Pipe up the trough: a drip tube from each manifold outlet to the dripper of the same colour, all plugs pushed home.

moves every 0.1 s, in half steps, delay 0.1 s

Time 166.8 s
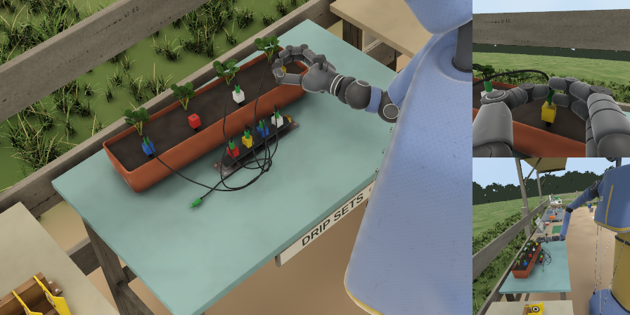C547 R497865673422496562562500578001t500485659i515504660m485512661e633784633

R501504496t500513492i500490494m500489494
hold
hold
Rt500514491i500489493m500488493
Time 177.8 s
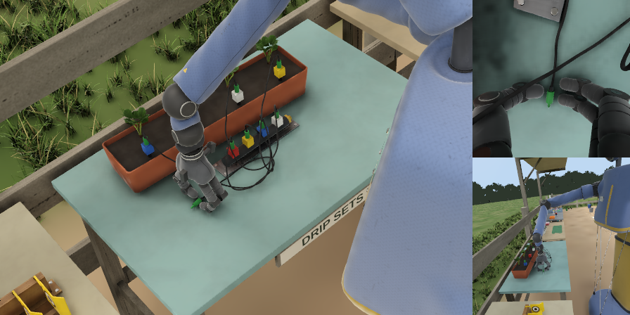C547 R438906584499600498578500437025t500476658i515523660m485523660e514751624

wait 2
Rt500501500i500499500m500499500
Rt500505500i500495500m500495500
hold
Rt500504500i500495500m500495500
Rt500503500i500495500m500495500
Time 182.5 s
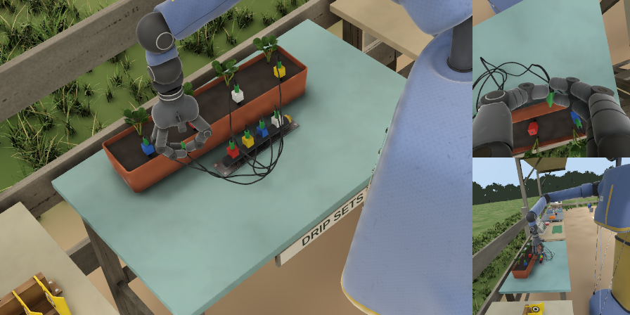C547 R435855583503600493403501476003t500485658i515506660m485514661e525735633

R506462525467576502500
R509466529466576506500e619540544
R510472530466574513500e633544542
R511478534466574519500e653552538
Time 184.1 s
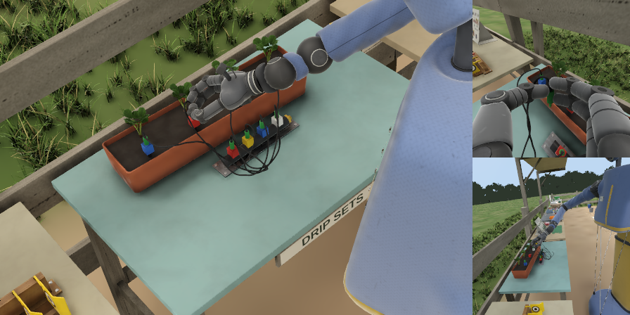C547 R439845613411542518522504598002t500485658i515506660m485514661e615775640

R507516521513546527500
R505520522515544527500
R503520522515544527500
R500528521516546524500e418630421
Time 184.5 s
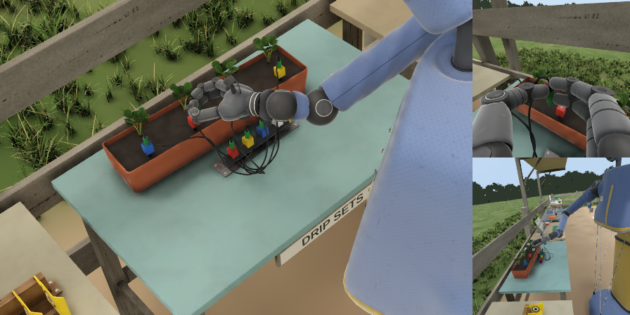C547 R440847619415524547549504587002t500485658i515506660m485514661e610795632

R496532520517548522500e403630411
R490536520518544517500e408624401
R486540521515536514500e433612395
R485542519511526509500e457594405
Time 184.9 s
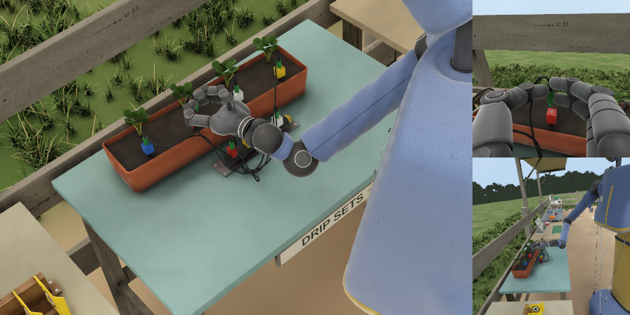C547 R439853626430506571572504570002t500485658i515506660m485514661e595819616

R488534516e479560435
R490522509503506501500e490532463
Rt500506497i500494497
Rt500505498i500496498m500494497
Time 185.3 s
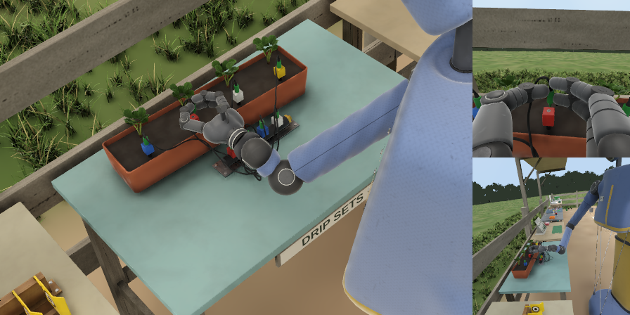C547 R437859630436501577577505564002t500485658i515506660m485514661e590832602

hold
Ri500495497
hold
Rt500506497m500493497
R499502498501500497500t500511494i500491495m500489495
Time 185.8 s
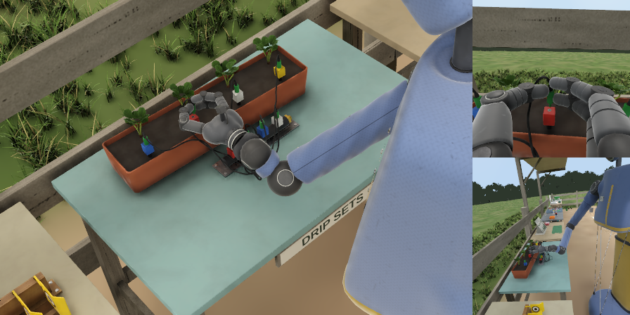C547 R437860629436501577577505563003t500485659i515506661m485514661e589833601

R497506497503500497500t500516490i500486491m500485491e502512487
R495508497503500497500t500516490m500485491e506518479
R497508497503500497500t500516490e506518479
R497506497503500497500e502510487
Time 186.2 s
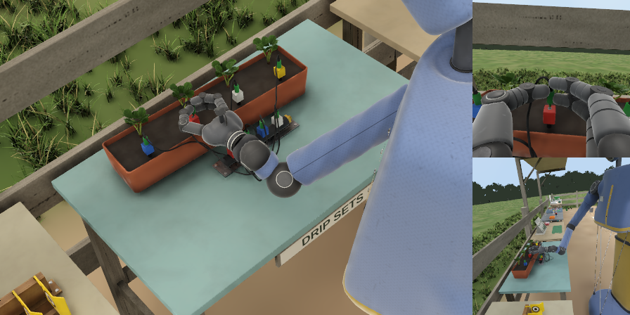C547 R436861630437502577577502563000t500486658i515505660m485513661e590835599

R497508497503500497500m500484491
R497506499
R498502501
R498500501
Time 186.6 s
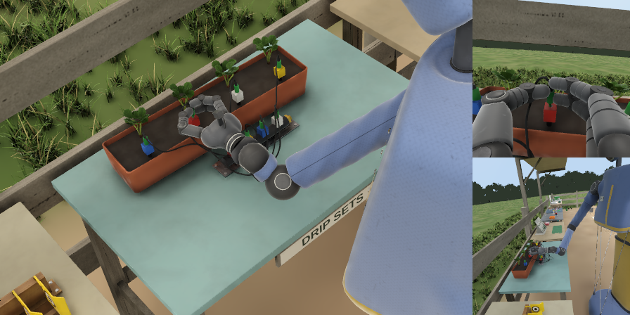C547 R435863630437501577577500563000t500486658i515505660m485513661e590837597

hold
R497500499t500516490i500486491
R497502499t500518488i500484489m500482489
R498502501t500520487i500482488m500480488
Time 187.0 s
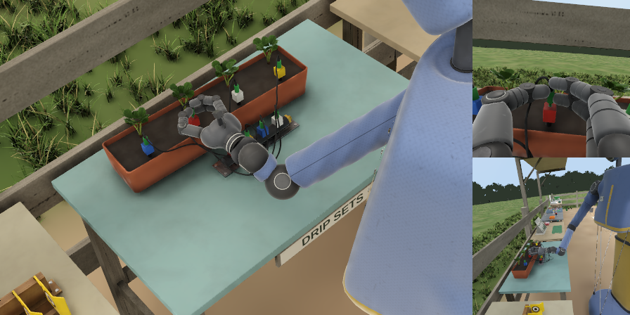C547 R435864630437501577577500563000t500486657i515505660m485513661e589837597

R499498498t500521486i500481487m500479488
R499496498
hold
hold
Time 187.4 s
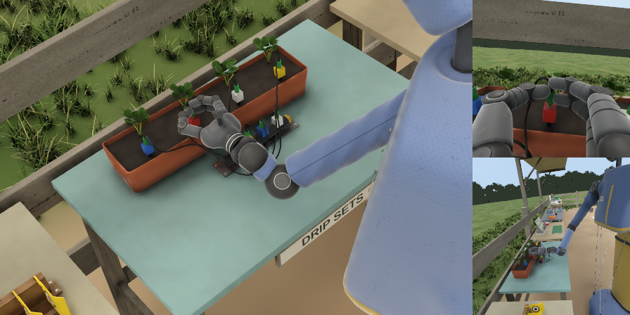C547 R435864630437501577577499563000t500487657i515504660m485513661e589837597

hold
hold
hold
R499498496
R500500494
